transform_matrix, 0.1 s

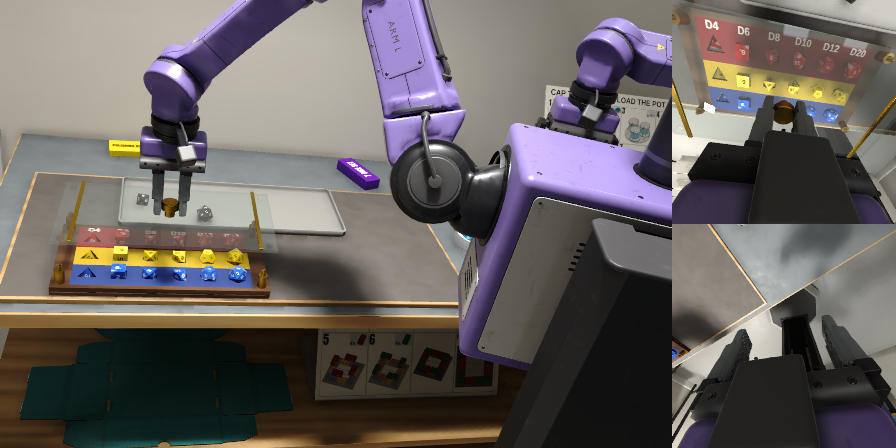R 357 20 1113, 0 0 -100, 0 -100 0, 94. L 211 614 974, 1 0 -100, 34 -94 1, 27. Base. Camera -661 319 1519, 86 3 -50, 15 -97 19
right matrix: 1.000 0.000 -0.001 0.357 0.000 -1.000 0.001 0.020 -0.001 -0.001 -1.000 1.113; gripper: 0.094
left matrix: 0.942 0.337 0.010 0.211 0.337 -0.942 -0.003 0.614 0.008 0.006 -1.000 0.974; gripper: 0.027
base: 0.000 0.000 0.000

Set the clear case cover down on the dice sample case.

right matrix: 1.000 0.000 -0.001 0.357 0.000 -1.000 0.001 0.019 -0.001 -0.001 -1.000 1.114
left matrix: 0.934 0.357 0.002 0.209 0.357 -0.934 0.000 0.617 0.002 0.000 -1.000 0.949; gripper: 0.014
